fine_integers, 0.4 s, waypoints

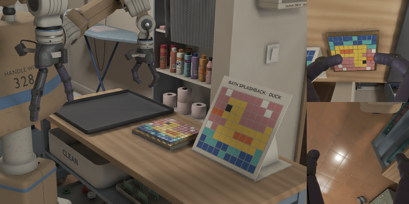R 336 -269 357, 0 0 -100, 0 100 0, 126, tips 0 -74 146, 0 74 147. L 300 384 222, 0 0 -100, -89 46 0, 47, tips 0 32 130, 0 -32 130. Base. Camera 892 -1087 688, -34 89 -32, 93 36 1
33616,-26875,35710,-3,-31398,9,12610,0,-7441,14611,0,7367,14673,29963,38443,22199,16284,-26850,18,4705,0,3214,12989,0,-3151,13024,0,0,0

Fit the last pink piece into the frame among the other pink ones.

done
